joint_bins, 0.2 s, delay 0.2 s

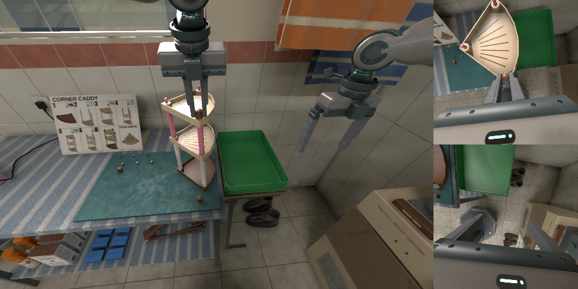R joints -22 131 25 119 123 -70 40, 475 -370 266, 0 0 -100, 0 -100 0, 128. L joints 134 17 -103 104 116 -80 82, 531 6 375, 26 0 -97, 0 -100 0, 20. Torso joints 668. Base. Camera 137 -9 583, 76 -7 -64, -9 -100 0

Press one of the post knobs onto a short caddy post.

128 128 128 128 128 128 128 255 128 128 128 128 128 128 128 0 128 128 128 128
